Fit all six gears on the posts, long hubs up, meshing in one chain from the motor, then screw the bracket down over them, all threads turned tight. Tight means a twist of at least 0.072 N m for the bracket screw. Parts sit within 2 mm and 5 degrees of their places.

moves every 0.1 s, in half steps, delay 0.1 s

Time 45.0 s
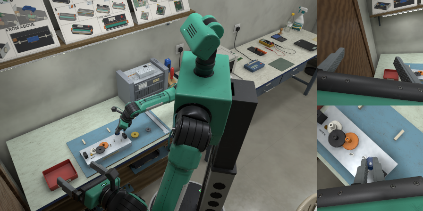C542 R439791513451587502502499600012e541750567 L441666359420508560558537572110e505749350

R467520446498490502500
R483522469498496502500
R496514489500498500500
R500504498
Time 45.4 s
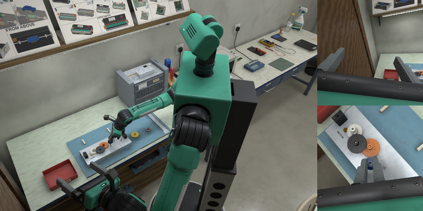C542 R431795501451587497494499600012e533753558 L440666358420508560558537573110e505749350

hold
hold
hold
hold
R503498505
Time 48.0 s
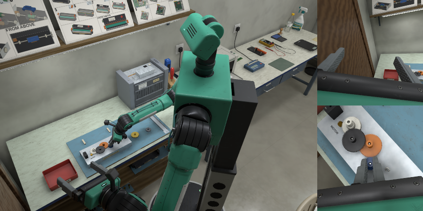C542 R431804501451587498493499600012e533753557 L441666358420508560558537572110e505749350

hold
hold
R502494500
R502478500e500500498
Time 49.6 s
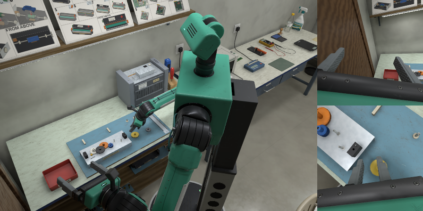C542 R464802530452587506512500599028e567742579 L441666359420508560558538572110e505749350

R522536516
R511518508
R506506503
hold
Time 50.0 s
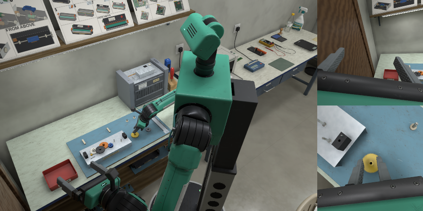C542 R467807532452587506512500599028e569741580 L441666359420508560558538572110e505749350

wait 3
R500498500
R500498498
R500498498
hold
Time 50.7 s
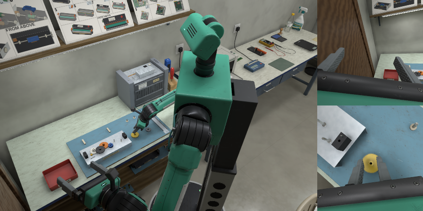C542 R467807532452587506512500599028e569742579 L441666359420508560558538572110e505749350

hold
hold
R502516500
R504532501
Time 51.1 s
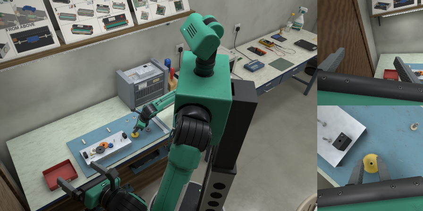C542 R467807532452587506512500599028e569742579 L441666359420508560558538572110e505749350

R504536501500500498500
R502530500
R500516500
hold
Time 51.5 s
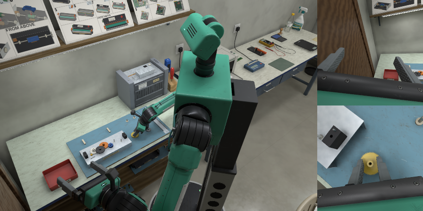C542 R467814532453588506512499599028e569743578 L441666359420508560558537572110e505749350

hold
R502498500500500500472
hold
hold
hold
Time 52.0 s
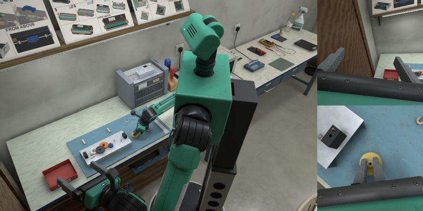C542 R467814532453588506512499599013e568743577 L441666359420508560558538572110e505749350

R502496500
R502478500
R498456498e501494506
R489430492e493494507
R480414486e476498508
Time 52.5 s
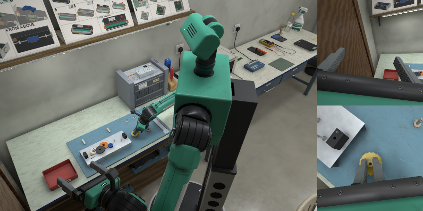C542 R466810532453588506512499599013e569743578 L441666359420508560558538572110e505749350

R458418473502496500500e452510498
R436434457500490500500e430522482
R420460444500486500500
R415484441500486502500
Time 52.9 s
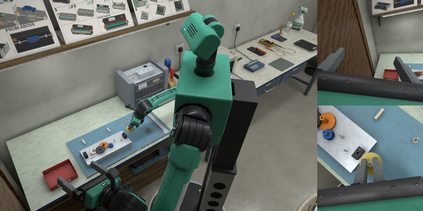C542 R458793526453588505509499600013e559744577 L441666359420508560558538572110e505749350

R417498441500486502500
R426508447500486500500
R448518461
R471524477500496502500e477512470
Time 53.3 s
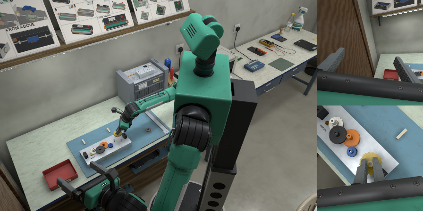C542 R440793514452588500498499600013e541749568 L440666359420508560558537573110e505749350

R489516490
hold
hold
hold
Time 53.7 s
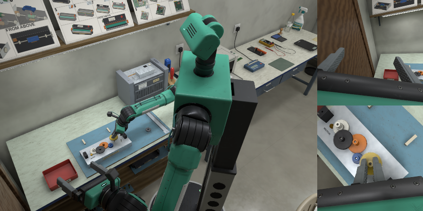C542 R436796510452588499497499600013e538751564 L441666358420508560558538572110e505749350

hold
hold
R502500502
hold
hold
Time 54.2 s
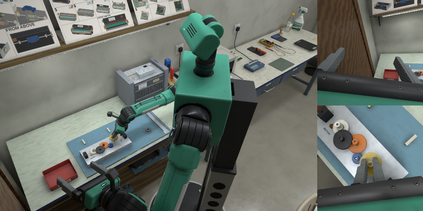C542 R436796511452588499497499600013e538751564 L441666359420508560558537572110e505749350

hold
R504500501
R504504501
R502508500
R502510500
R502510500
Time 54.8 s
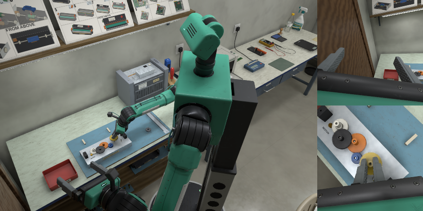C542 R436798511452588499497499600013e538751564 L441666359420508560558537572110e505749350

R502510500
R502510500
R502510502
R502510502
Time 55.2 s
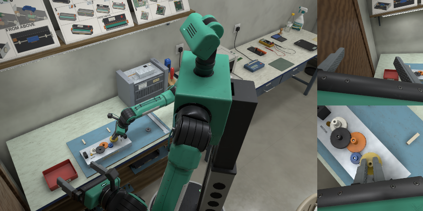C542 R436800510452588499497499600013e538751564 L441666359420508560558537572110e505749350

R502510500
R504510501
R504510501
R502510500
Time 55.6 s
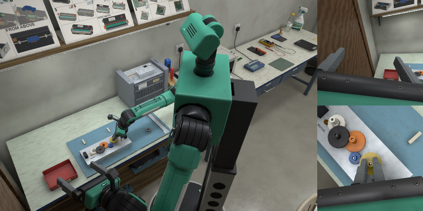C542 R436803510452588499497499600013e539751563 L441666359420508560558537572110e505749350

R502508500
hold
hold
R504500503500500500510
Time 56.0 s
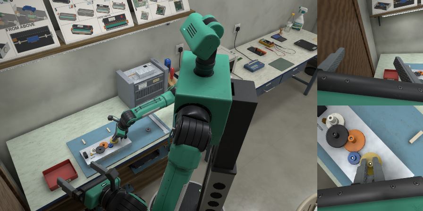C542 R436804510452587499497499600013e539752563 L441666359420508560558538572110e505749350

R504498503
hold
R502492500
R502476500
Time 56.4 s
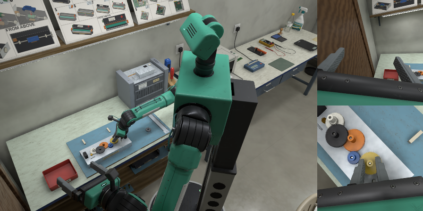C542 R436804511452588499497499600023e539751563 L441666359420508560558537572110e505749350

R507460505
R527452521498504498500e519492519
R553454535498510498503
R577470549500516500500
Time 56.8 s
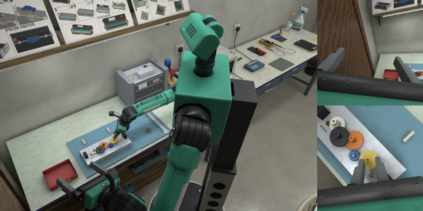C542 R439796513453588500499500600023e540750566 L440666358420508560558537572110e505749350

R591488560500518500500
R597498563500520498500
R597500563500520498503e591470538
R597502561500520498500
